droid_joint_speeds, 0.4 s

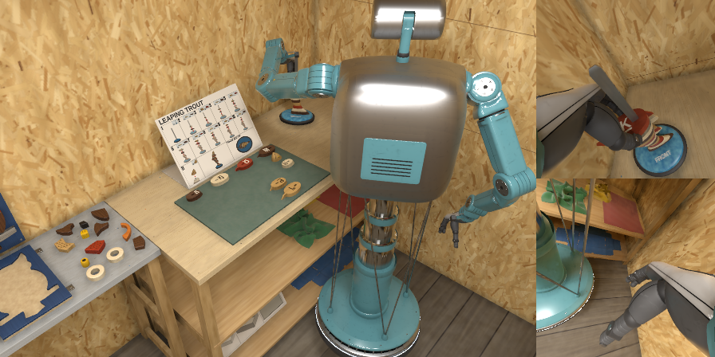R joints -31 28 -17 80 43 -19 -23, 100 -281 638, -28 3 -96, 91 34 -25, 96, tips 15 -12 123, 21 106 124, 4 106 125. L joints 52 48 -25 65 65 -68 1, 593 440 1065, 0 -23 -97, -100 -1 0, 45, tips 16 -16 124, 21 -75 125, 4 -76 125. Torso joints 419. Base. Camera -1297 81 1950, 77 21 -61, 22 -97 -5

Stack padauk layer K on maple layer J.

[0.00, 0.00, 0.00, 0.00, 0.00, 0.00, 0.00, 0.00, 0.000, 0.000, 0.000, 0.000, 0.000, 0.000, 0.000, 0.000, 0.000, -0.03, -0.01, 0.00, -0.03, 0.00, 0.04, -0.03, 0.69, -0.002, 0.011, 0.001, -0.002, -0.009, 0.000, 0.000, 0.000, 0.000, 0.000, 0.000, 0.000, 0.000]
